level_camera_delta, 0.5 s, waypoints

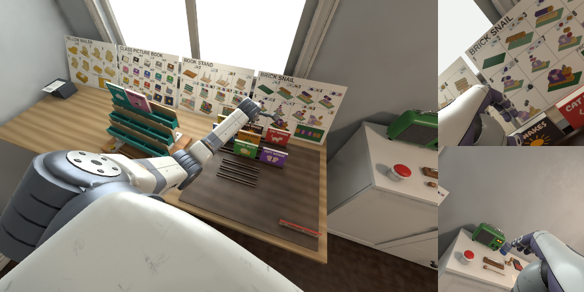R 594 374 47, 32 85 42, 50 -53 68, 96, tips 15 -12 123, 21 106 124, 4 106 125, -13 107 122, -28 104 102. L 170 610 631, 6 98 18, -34 19 -92, 25, tips 15 -27 124, 23 -66 125, 6 -67 125, -10 -40 66, -22 -39 60. Base. Head 37 52. Camera 753, 0 79 61, 100 0 0

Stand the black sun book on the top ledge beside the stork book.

R500500500500500500500t500500500i500500500m500500500r500500500l500500500 L499534500500499500490t500495500i500504500m500505500r500500499l500500500 B500500500
